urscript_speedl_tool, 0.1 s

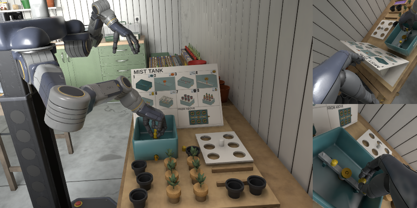R -35 467 870, 0 100 0, 99 0 16, 7, tips 15 35 124, 24 58 126, 6 58 126, -10 42 56, -22 42 51. L -168 199 1229, 0 100 0, -92 0 40, 96, tips 15 12 123, 21 -106 124, 4 -106 125, -13 -107 122, -28 -104 102. Base. Camera 560, -2 37 93, 100 6 0

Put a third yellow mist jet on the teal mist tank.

speedl(in_tool([0.006, -0.004, 0.019, 0.00, 0.00, 0.00]), a=5) # right
rq_move(255) # right
set_thumb([0.000, 0.000, 0.000]) # right
set_index([0.000, 0.000, 0.000]) # right
set_middle([0.000, 0.000, 0.000]) # right
set_ring([0.000, 0.000, 0.000]) # right
set_little([0.000, 0.000, 0.000]) # right
speedl(in_tool([0.000, -0.004, 0.001, 0.00, 0.00, 0.00]), a=5) # left
rq_move(0) # left
set_thumb([0.000, 0.000, 0.000]) # left
set_index([0.000, 0.000, 0.000]) # left
set_middle([0.000, 0.000, 0.000]) # left
set_ring([0.000, 0.000, 0.000]) # left
set_little([0.000, 0.000, 0.000]) # left
set_base([0.000, 0.000, 0.00])
